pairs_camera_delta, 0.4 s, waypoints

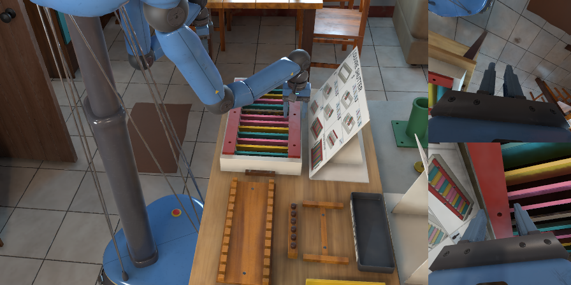R 294 -107 1670, 5 75 66, -99 -5 14, 55. L -39 -391 1910, 11 71 69, -12 -68 72, 20. Base. Camera 1118, -6 -75 -66

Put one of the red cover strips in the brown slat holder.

R: position x=+0 y=+0 z=+1 grip=-40 | L: position x=+0 y=+0 z=+0 | base forward=+0 left=+0 turn_left=+0.0
